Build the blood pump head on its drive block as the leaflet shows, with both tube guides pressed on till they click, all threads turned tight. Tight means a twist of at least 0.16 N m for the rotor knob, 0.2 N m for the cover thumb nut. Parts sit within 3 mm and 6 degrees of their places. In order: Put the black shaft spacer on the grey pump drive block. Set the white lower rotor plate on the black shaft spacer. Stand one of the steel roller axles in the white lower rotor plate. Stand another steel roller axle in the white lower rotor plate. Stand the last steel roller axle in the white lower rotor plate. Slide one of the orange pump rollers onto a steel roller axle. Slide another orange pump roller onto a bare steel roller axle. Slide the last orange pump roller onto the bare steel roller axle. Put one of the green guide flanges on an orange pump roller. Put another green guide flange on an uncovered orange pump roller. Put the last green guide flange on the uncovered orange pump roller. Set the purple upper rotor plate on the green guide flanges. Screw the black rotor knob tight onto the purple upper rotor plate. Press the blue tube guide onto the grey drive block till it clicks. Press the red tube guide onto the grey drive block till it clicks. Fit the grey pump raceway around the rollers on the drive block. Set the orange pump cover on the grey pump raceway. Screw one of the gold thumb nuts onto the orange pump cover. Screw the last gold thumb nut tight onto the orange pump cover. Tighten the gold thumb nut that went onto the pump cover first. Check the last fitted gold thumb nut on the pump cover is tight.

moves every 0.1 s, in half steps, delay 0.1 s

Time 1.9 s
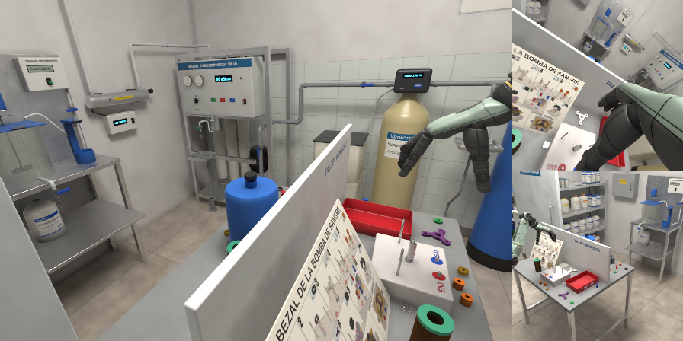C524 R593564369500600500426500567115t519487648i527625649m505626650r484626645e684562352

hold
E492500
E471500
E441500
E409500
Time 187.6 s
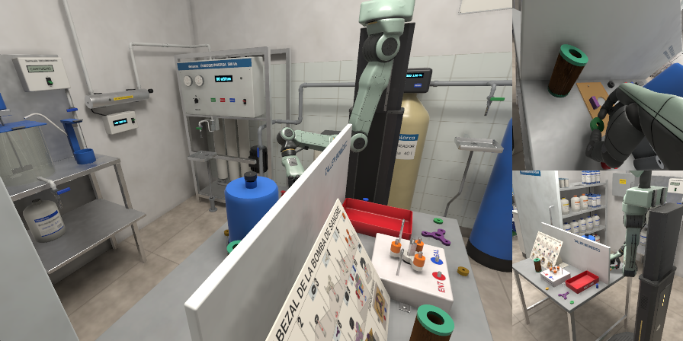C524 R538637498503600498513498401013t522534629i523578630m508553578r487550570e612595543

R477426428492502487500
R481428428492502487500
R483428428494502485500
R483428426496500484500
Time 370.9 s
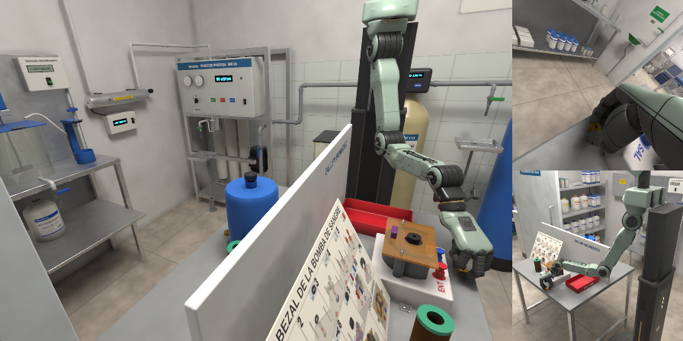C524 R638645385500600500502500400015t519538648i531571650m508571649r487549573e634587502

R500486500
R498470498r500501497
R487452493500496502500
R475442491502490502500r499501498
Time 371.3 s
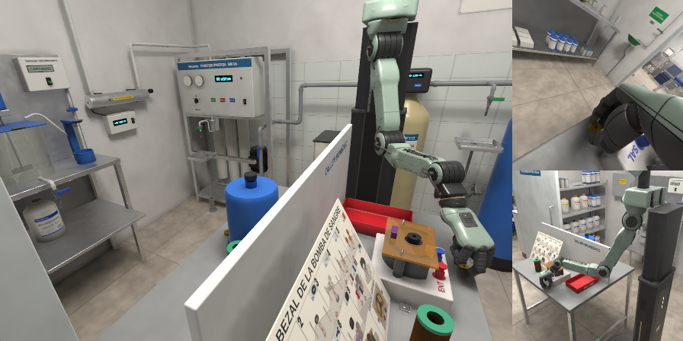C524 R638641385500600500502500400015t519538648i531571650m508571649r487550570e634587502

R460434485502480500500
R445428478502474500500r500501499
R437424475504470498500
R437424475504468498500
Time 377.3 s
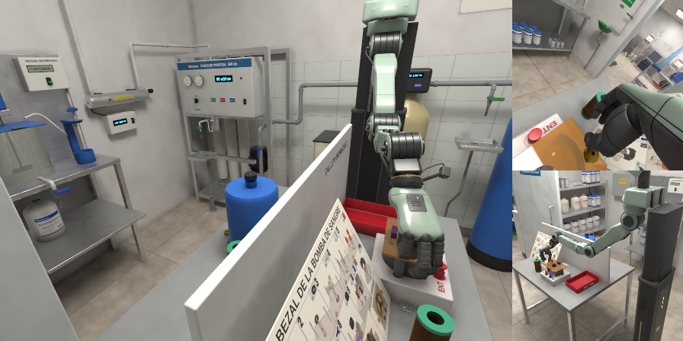C524 R582612361500600500484500401030t525534647i531583650m508583650r487549579e611563473

R479502531t492495501
R496504535t493490502
R508506533t496486503
R521506524t500483504
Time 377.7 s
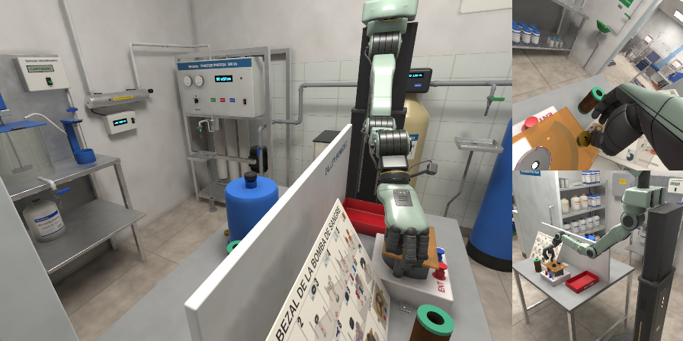C524 R579612366499600499484499401025t515539646i531583650m508583650r487549580e609566476

R530506513t504484503
R532502498t507490502
R529500487t508497501
R516500478t506501500
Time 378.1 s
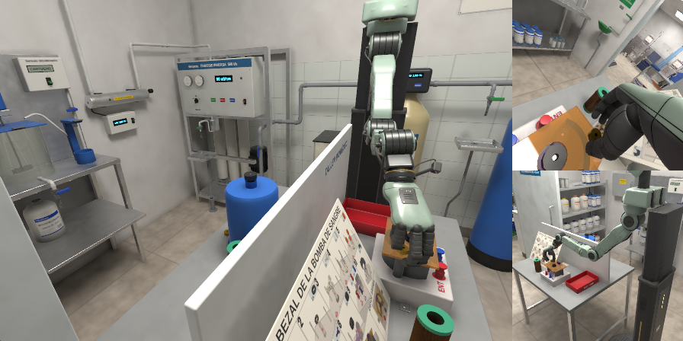C524 R584612368500600499484499401045t517520649i531583650m508583650r487549580e612570479

R503500473t504504500
R491500473t502505499
R481500474t500508499
R470500485t497510499
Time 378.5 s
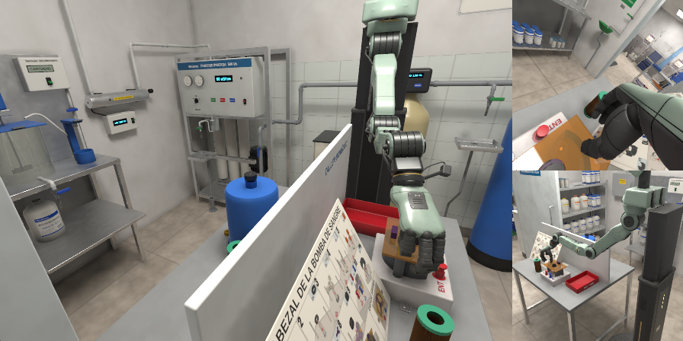C524 R585612362500600500484500401045t525519650i531583650m508583650r487549580e612566474

R464500500t493510499
R466500518t490507499
R472502533t487501500
R488506540t487493501
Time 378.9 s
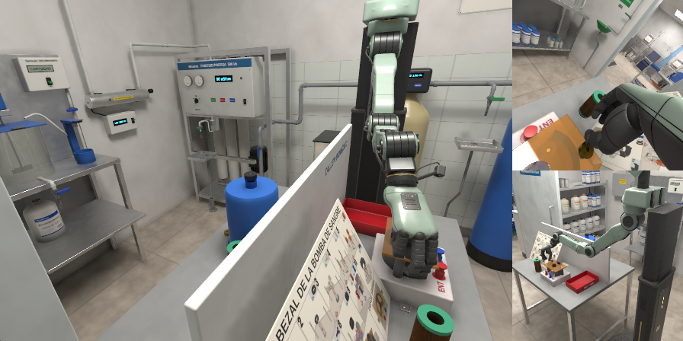C524 R580612362500600499483499401025t525539647i531583650m508583650r487549580e609564473

R506508536t491487502
R523506523t497484502
R529504511t501487502
R532502498t505491501
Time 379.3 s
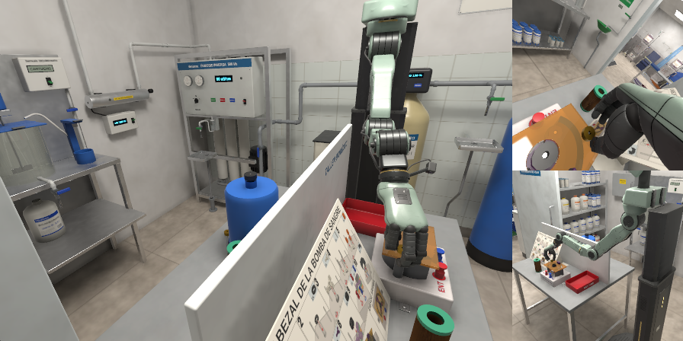C524 R581612368499600499484499401037t511527648i531583650m508583650r487549580e610569478

R529502489t507496501
R518500478t508502500
R505500473t507505500
R493500471t505509500
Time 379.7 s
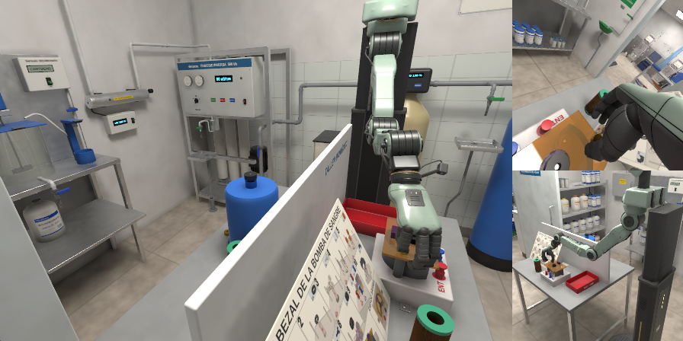C524 R586612365500600500484500401048t518517649i531583650m508583650r487549580e612568477

R481500472t503511500
R470500485t499513499
R462500500t495512499
R466500518t491507499
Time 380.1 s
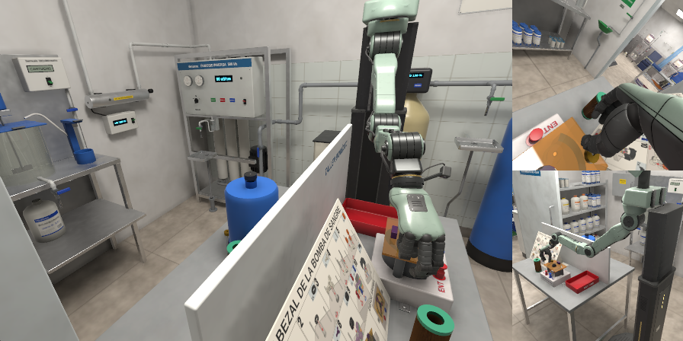C524 R583612361500600500484500401036t528529649i531583650m508583650r487549580e611563473

R474502533t489500500
R490504537t490494500
R510506533t493488501
R523506523t497485502
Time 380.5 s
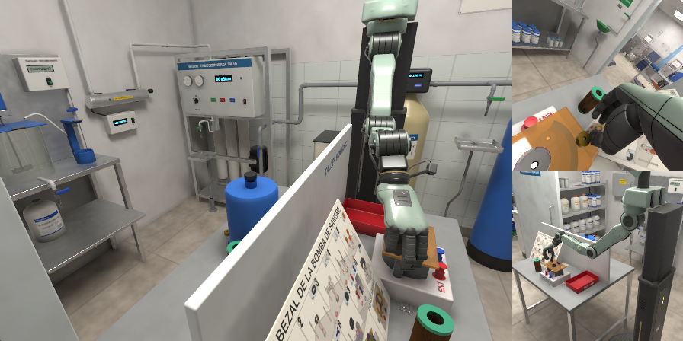C524 R578612366499600499484499401025t516540646i531583650m508583650r487549580e609566476

R530506515t502485503
R532502500t506489502
R529502489t509495501
R519500478t509500501
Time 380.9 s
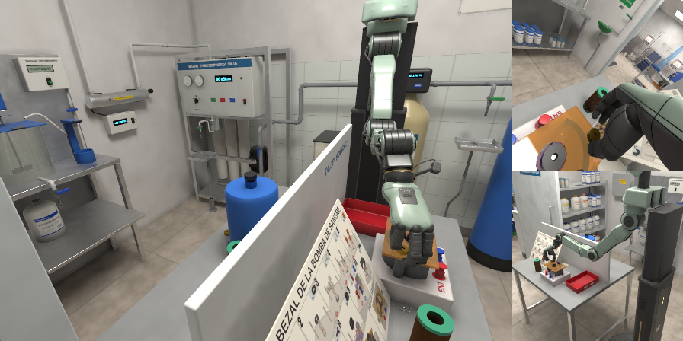C524 R584612368500600500484499401044t513520649i531583650m508583650r487549580e612570479

R507500471t507504500
R491500471t504507500
R481500474t501509500
R470500487t498511499
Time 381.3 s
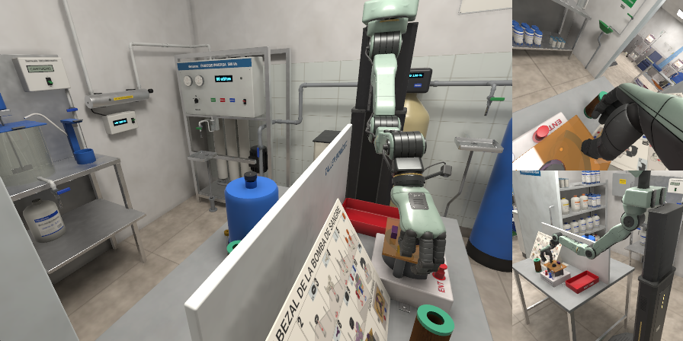C524 R585612362500600500484500401045t525519649i531583650m508583650r487549580e612566474

R462500502t494510499
R466500518t491506499
R476502533t489499500
R492504537t490493501
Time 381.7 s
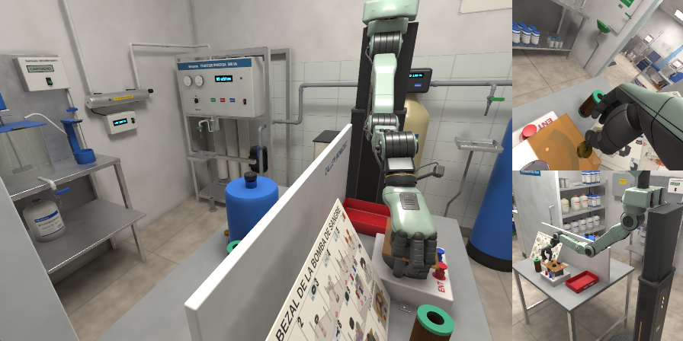C524 R580612362500600499484499401026t524538647i531583650m508583650r487549580e609563473

R510506535t493488502
R523506525t497485502
R528506515t502485502
R521502506t506490501
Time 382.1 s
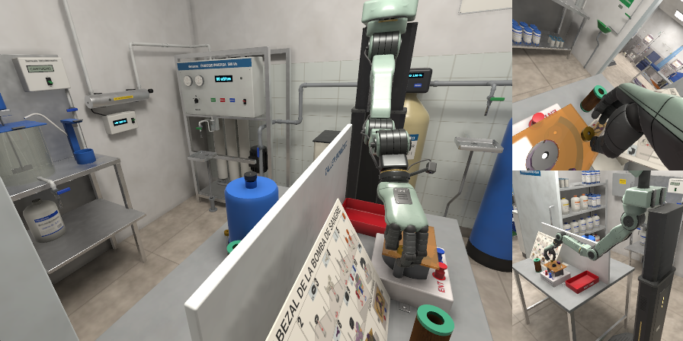C524 R581612368499600499484499401036t511528648i531583650m508583650r487549580e610569478

R510502501t508496501
Rt506500501
R498500500t505502500
R498500502t504504500
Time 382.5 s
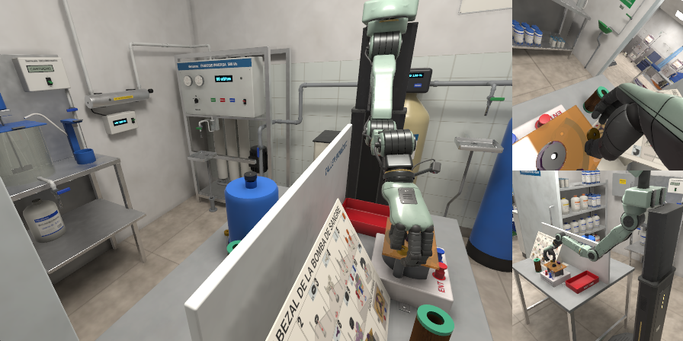C524 R583612368500600500484499401044t518521649i531583650m508583650r487549580e612570479

Rt503505500
R505500495t501505500
R515500488t501505500
R518500482t501507499
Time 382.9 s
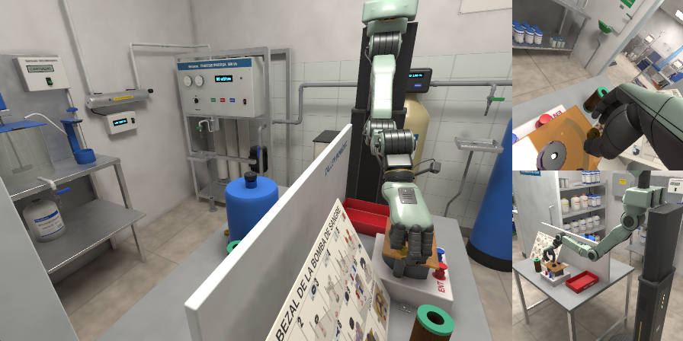C524 R583612368500600500484500401043t520522649i531583650m508583650r487549580e612570479

R513500474t501508499
R500500470t500509499
R486500469t499510498
R473500477t497509498
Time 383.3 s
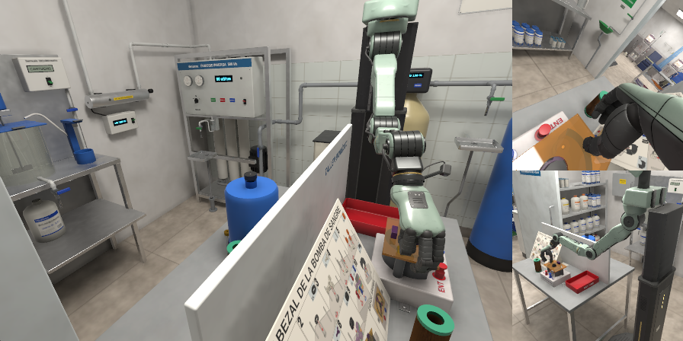C524 R586612363500600500484500401039t524525649i531583650m508583650r487549580e612567475

R463500492t495506499
R465500512t494502500
R475500527t494498500
R485502530t494494501
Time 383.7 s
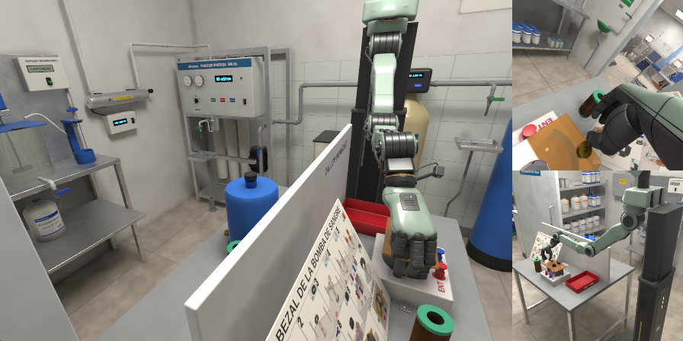C524 R579612362500600500484500401027t521537647i531583650m508583650r487549580e609563473

R491500523t497491502
R492498517t498487502
R491490509t500490501
R493490505t502496501
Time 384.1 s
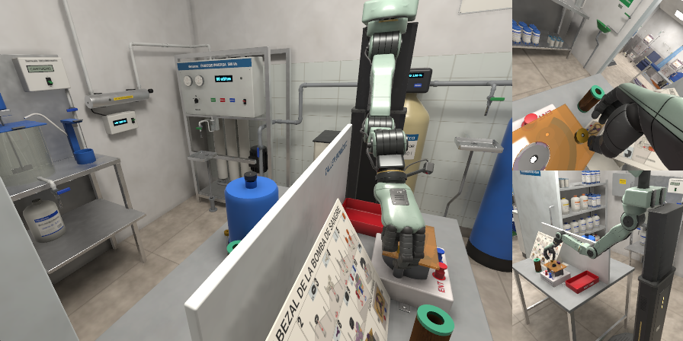C524 R577611366500600499484499401036t516528648i531583650m508583650r487549580e608566476

R496494502t503501500
Rt503503500
hold
hold
hold
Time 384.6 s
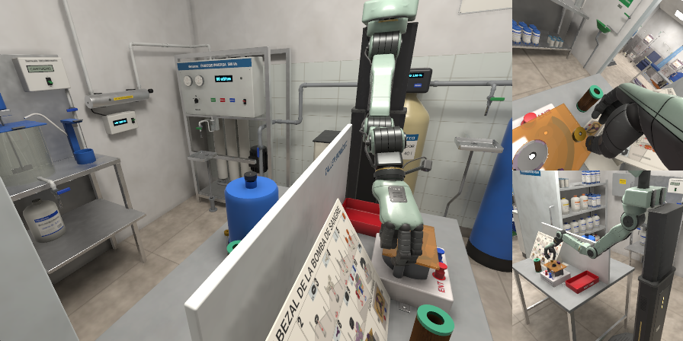C524 R576610367500600500484499401037t519528649i531583650m508583650r487549580e608566477

R500478500t500499500i500501500m500501500
R496456500
R482440504502502502500
R467430508504504504500
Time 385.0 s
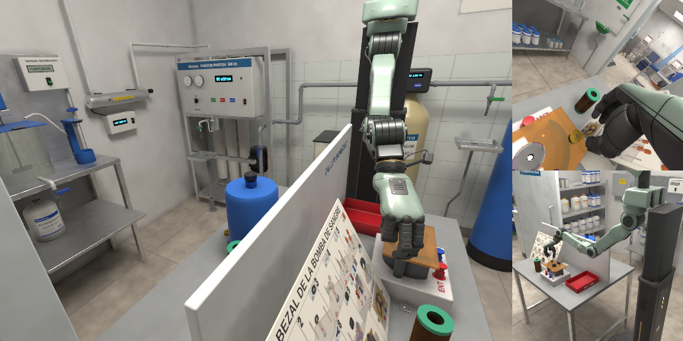C524 R576604367499600500484500401038t519527649i531584650m508584650r487549580e608566476

R451422512506508503500
R444420517506510503500
R440418521506508503500
R440420523506508503500
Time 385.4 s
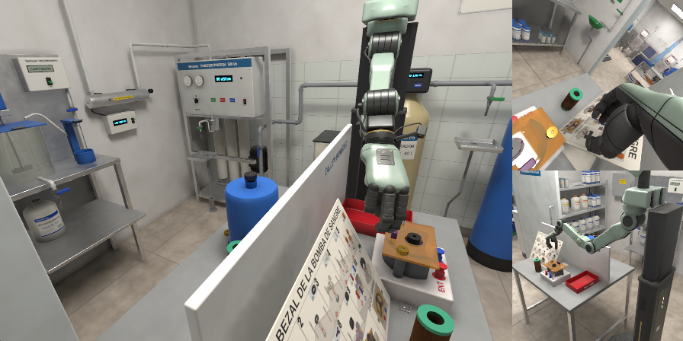C524 R565586370497600504478503403038t519527649i531584650m508584650r487549580e603560472

R439420525504510504500
R437422530502512504500
R435428534500512504500
R432432536498510504500
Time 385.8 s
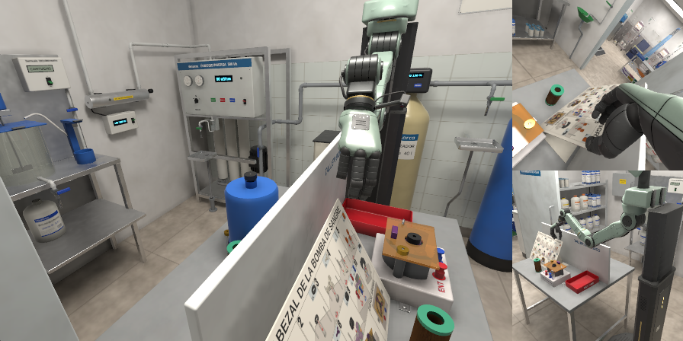C524 R550569377494600506470504405038t519527649i531584650m508584650r487549580e595552470

R428440539498510502500
R423448543496510502500
R417468548496510500500
R413486550498510500500
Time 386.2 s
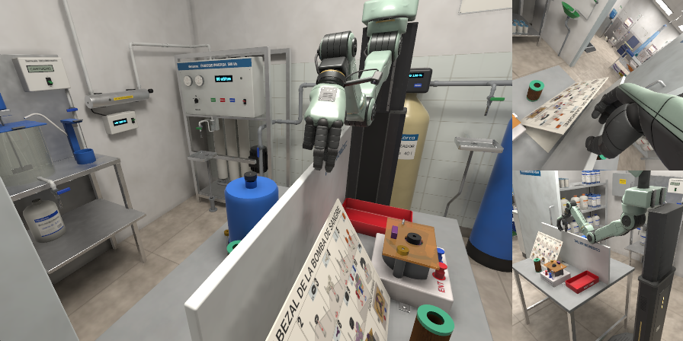C524 R534556386493600504462501407038t519527649i531584650m508584650r487549580e586547471

R414504554500510500500
R416516556500510498500
R416526556500510498500
R418530556500510500500
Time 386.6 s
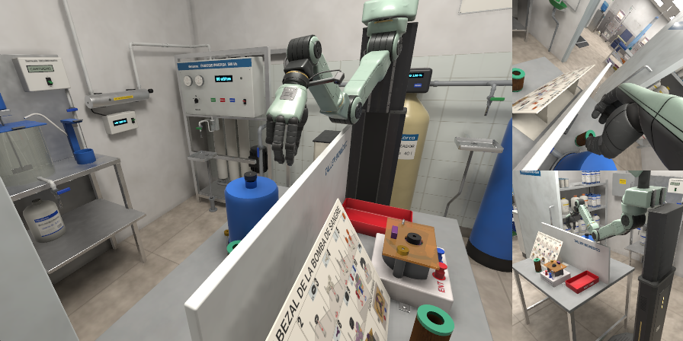C524 R514558398495600504455501410038t519527649i531584650m508584650r487549580e576546478

R420530558498510500500
R420528560498510502500
R419526562496510502500
R420522560494510503500
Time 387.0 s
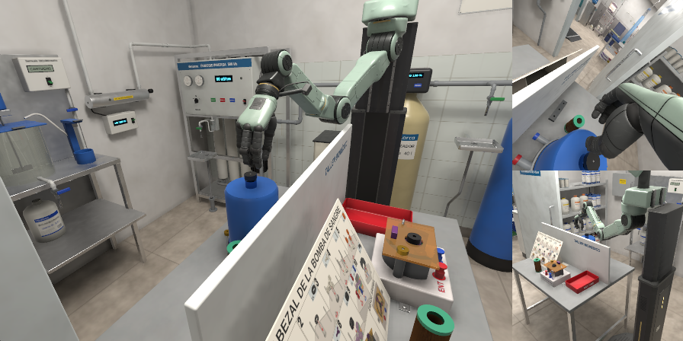C524 R496564411495600503449500414038t519527649i531584650m508584650r487549580e569547486

R421524562493510505500
R423528561493508505500
R427536561495508505500
R432546558496508502500
